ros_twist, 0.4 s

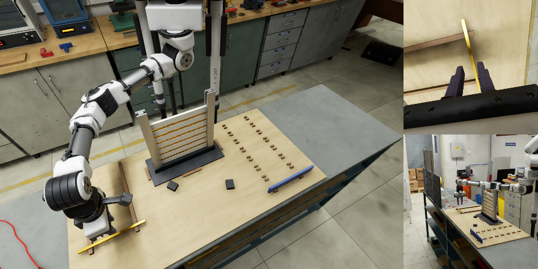R 856 -130 103, 0 0 -100, 87 50 0, 26. Base. Camera 1018 149 695, -66 -5 -75, -6 100 -2

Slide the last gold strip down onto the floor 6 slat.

twist: {linear: {x: 0.004, y: -0.002, z: -0.002}, angular: {x: 0.00, y: 0.00, z: 0.00}}
gripper: {position: 0.026}
cmd_vel: {linear: {x: 0.000, y: 0.000}, angular: {z: 0.000}}
